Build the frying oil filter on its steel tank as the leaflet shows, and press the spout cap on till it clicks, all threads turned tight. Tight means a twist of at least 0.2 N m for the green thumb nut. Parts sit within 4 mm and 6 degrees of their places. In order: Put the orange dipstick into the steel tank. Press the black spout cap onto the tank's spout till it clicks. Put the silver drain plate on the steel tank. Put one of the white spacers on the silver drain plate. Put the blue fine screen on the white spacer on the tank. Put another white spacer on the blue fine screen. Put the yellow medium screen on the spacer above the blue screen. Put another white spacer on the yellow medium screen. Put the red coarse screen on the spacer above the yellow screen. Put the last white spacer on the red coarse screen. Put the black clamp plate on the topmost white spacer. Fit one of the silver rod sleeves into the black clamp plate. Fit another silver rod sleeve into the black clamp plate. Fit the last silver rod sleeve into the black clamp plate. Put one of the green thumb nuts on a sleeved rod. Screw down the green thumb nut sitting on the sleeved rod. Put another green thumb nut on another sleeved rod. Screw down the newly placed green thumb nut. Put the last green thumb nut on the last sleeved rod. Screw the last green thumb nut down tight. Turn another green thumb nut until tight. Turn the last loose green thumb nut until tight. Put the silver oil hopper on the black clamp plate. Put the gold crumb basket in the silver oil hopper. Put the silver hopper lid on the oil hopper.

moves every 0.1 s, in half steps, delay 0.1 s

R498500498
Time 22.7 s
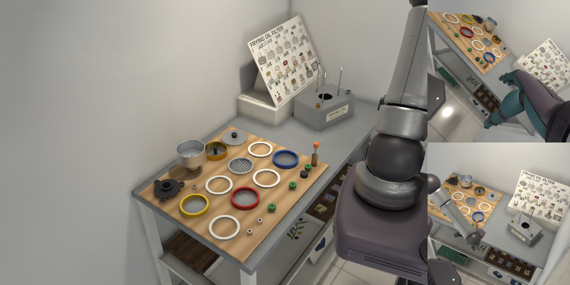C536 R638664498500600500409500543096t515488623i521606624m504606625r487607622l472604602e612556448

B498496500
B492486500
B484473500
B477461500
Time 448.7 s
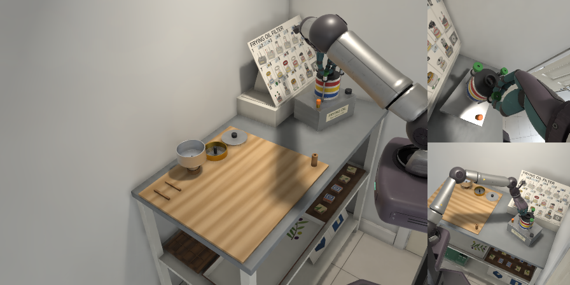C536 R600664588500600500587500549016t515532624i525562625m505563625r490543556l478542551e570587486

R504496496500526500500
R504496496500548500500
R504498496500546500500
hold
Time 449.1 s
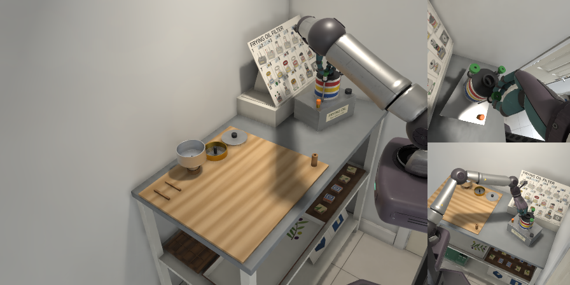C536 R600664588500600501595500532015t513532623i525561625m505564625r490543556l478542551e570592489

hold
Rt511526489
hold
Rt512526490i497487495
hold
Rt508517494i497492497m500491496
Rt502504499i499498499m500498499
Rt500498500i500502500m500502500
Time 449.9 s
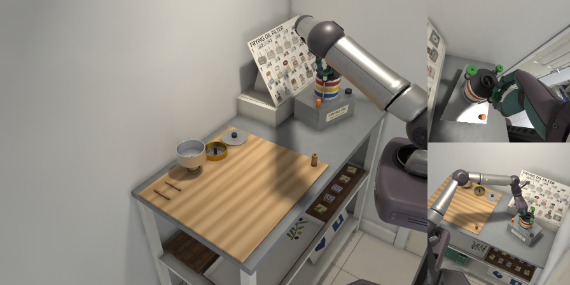C536 R600664588500600501596500528017t512531623i525561625m505564625r490543556l478542551e570593490

Rt500497500i500504500m500503500
Rt501494500i500506500m500506500r500500501l500500501
R502500496t502494500i499506500m501504500r500498504l501498503
Ri499505500r500499503l501497504
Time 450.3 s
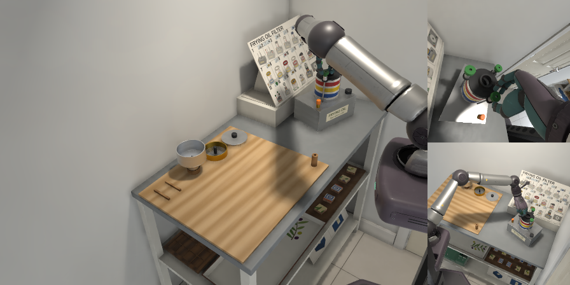C536 R601664587500600500596500527027t512526624i525566625m505569625r490543557l478542552e570593490

Rt502499500r500498506l500499504
Rt501501501i499500501l500500503
Rt501501501r499500504l500500503
Rr500500502
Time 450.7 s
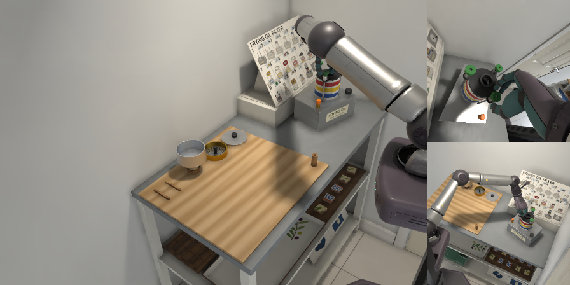C536 R600664588500600500596500527031t514524624i524570626m506570625r490540563l478540557e570593490

Rr500500502l500500502
Rr500500502
Rl501500501
Rr500500501
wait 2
R502498498500480500500
R502498498500452500500
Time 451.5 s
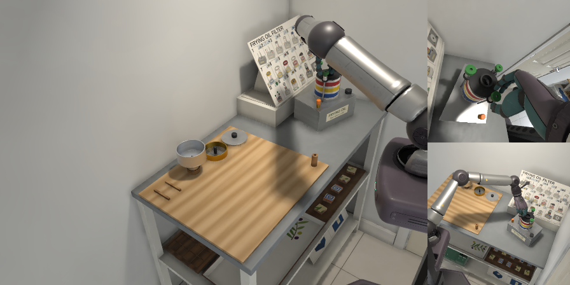C536 R600664588500600500596500527030t515524625i524569626m506570625r490540566l479540559e570593490

R500498496500430500500
R500498496500420500500t500503500i500496500m500498501
R500498496502436500500t500506500i500493500m500491501
R502496498i500493500m500495500
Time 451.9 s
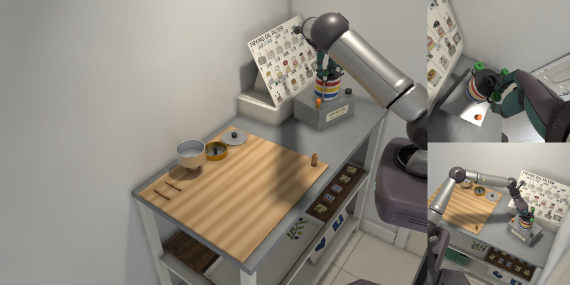C536 R600664588500600500581501558029t515525625i524568626m506569625r490540566l479540559e571585485

R500496498t500505500i500495500m500494500
R500496498500498500500t501511497i499493498m500494497r500500499
Rt503527490i498486495m500487494r500500497l500500498
R500498496500502500500t504536483i497481492m499482491
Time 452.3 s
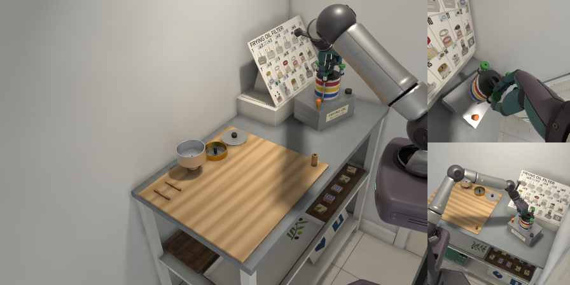C536 R600664588500600500571500570020t515528625i524563626m506563626r490540566l479540559e573581484

Rt503531486i497483493m499484492r500500497l501500497
R502496498500502500500t502529488i497484494m500485493r500500497
R502496498500512500500t502527489i497485494r500500497l501500498
R502496496500528500500t501519493i498489496m500490495r500500497l500500498
